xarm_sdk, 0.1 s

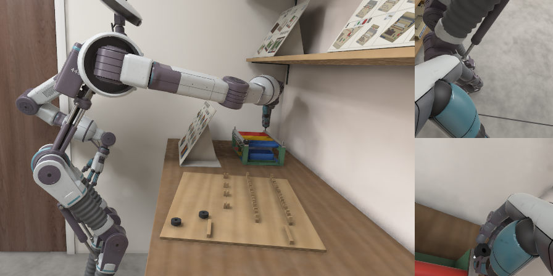R 965 52 964, 0 0 -100, 57 82 0, 20, tips 21 38 153, 33 79 154, 9 78 154. L -4 355 619, -53 33 -78, -1 92 40, 119, tips 21 14 152, 30 -130 154, 6 -130 154. Base. Camera -115 -1417 1280, 42 88 -23, 91 -42 6
right.set_servo_cartesian([964.6, 52.4, 963.7, 179.9, 0.0, 145.1])
right.set_gripper_position(145)
right.move_thumb(21.3, 37.5, 152.8)
right.move_index(33.3, 78.6, 153.9)
right.move_middle(9.1, 77.9, 154.2)
left.set_servo_cartesian([-3.9, 354.8, 619.1, 153.2, -28.7, -165.6])
left.set_gripper_position(850)
left.move_thumb(21.4, 13.5, 151.9)
left.move_index(29.9, -129.6, 153.6)
left.move_middle(5.8, -130.1, 154.5)
base.move(0.0, 0.0, 0.0)

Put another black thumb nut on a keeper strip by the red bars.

right.set_servo_cartesian([964.6, 52.5, 959.3, 179.4, 0.0, 145.0])
right.set_gripper_position(39)
right.move_thumb(22.4, 54.5, 147.8)
right.move_index(32.3, 69.6, 151.9)
right.move_middle(8.4, 70.5, 151.4)
base.move(-0.2, 0.1, 0.0)
